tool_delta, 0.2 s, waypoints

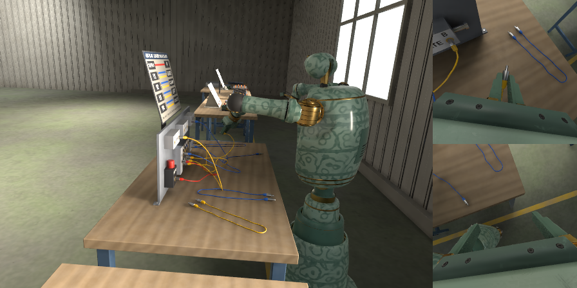R 450 361 1991, -40 91 9, 20 -1 98, 110. L 60 423 1805, -40 80 44, 74 -1 68, 12. Base. Camera 1429, 1 27 96, 100 -4 0

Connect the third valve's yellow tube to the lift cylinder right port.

L520477488512500486488
